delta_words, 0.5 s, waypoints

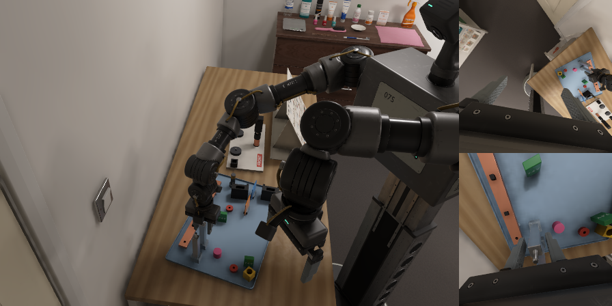R -44 1064 810, 0 100 0, 94 0 -35, 39. L 144 614 418, 0 100 0, -46 0 89, 110. Base. Camera 1952, 3 66 75, 100 -5 0

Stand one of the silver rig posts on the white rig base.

R down 8 tipaway 0 close 30 L right 0 B500500500
